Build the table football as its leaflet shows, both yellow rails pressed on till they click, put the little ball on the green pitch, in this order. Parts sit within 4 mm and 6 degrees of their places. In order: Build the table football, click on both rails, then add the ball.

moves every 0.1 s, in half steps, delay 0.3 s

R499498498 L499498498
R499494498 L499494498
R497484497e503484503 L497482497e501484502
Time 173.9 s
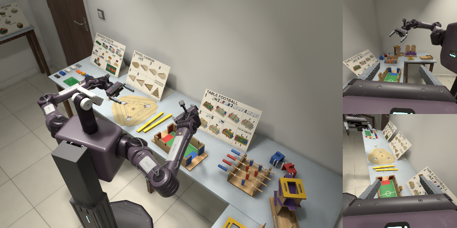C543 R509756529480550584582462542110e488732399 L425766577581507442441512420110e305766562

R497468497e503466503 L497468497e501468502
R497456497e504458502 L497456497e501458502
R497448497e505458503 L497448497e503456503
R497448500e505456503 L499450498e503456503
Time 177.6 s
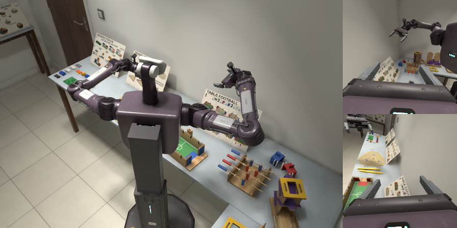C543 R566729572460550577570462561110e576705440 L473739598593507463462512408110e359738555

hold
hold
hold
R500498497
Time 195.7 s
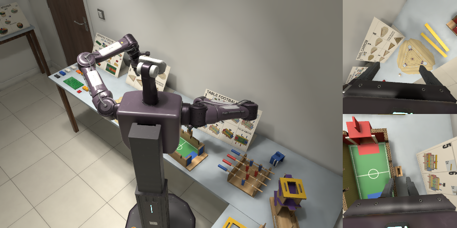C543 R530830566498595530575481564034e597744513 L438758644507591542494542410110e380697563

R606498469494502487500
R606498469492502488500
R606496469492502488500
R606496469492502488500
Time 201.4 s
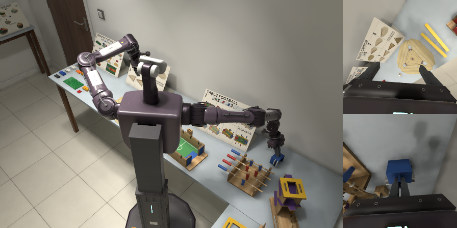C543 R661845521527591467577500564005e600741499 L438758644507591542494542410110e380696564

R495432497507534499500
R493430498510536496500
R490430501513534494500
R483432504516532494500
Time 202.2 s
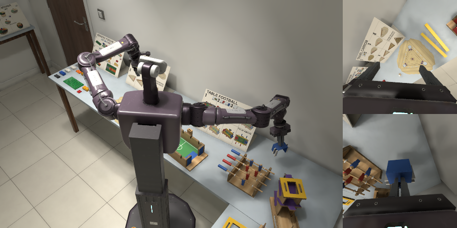C543 R658819522519594471595489528005e602731490 L438758644507591542494542410110e380696563

R439486521520530496500e495494467
R439494521519532497500
R438498520516534500500
R436498521514534501500
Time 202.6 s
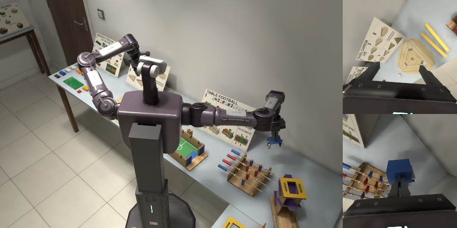C543 R648812527519596482598481504005e601726479 L438758644507591542494542410110e380696564

R436498521511536504500
R438498520510536505500e501494510
R438498520508536506500e501486510
R436500518508536506500e501490507
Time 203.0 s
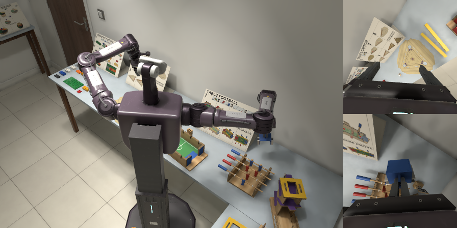C543 R634812532516598488595482476005e599724474 L438758644507591542494542410110e380697564

R438498520510536505500
R438498520510536505500
R438498520509536508500
R439498518508534506500
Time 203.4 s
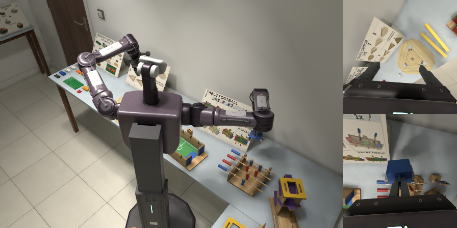C543 R621812537509599491585488450005e599722474 L438758644507591542494542410110e380697564

R439498518508534506500
R439498521509536508500
R439498521508536506500
R439498518508536506500
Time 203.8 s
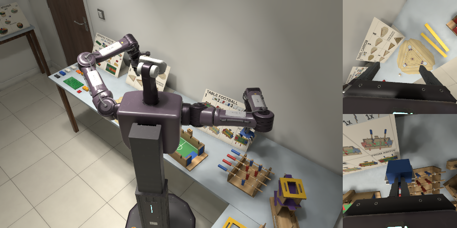C543 R607812542503600496569495428005e599722474 L438758644507591542494542410110e380697564

R439498518509536508500
R440498520508536509500
R439498521505534509500
R438498520505534512500
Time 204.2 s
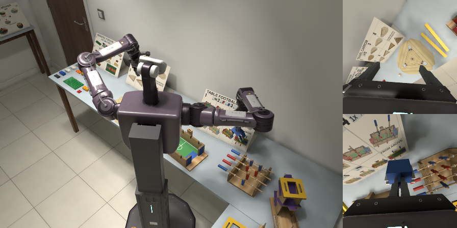C543 R594812547498600503546504411005e599722474 L438758644507591542494542410110e380697564

R439498518503534516500
R439498518502532517500
R438496517499530520500
R438496517497530521500
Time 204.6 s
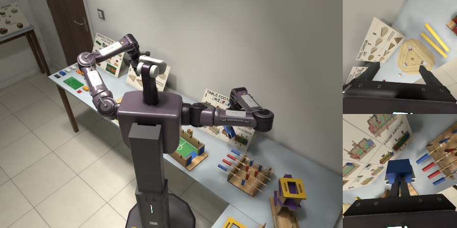C543 R581812552491599508520510403005e600723475 L438758644507591542494542410110e380697564

R438498520497530521500
R436498518496530522500
R436496518496530522500
R435496520496530520500
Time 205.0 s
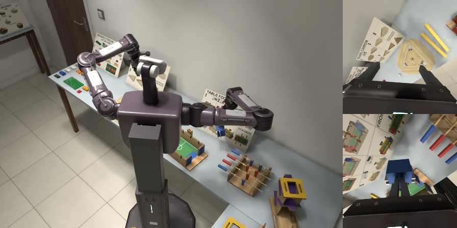C543 R568812556479597511495510401005e601725479 L438758644507591542494542410110e380697564

R433496521496532517500
R433498521498534515500
R436498521499532511500
R444498517500530506500
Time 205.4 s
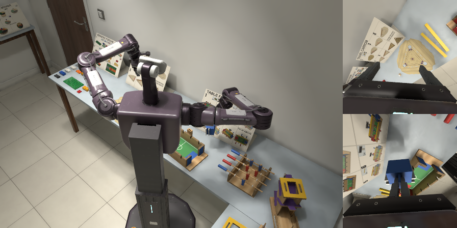C543 R554812561466593514471504404005e601727483 L438758644507591542494542410110e380697564

R459496514500522503500
R475496508501514502500
R489498502
hold
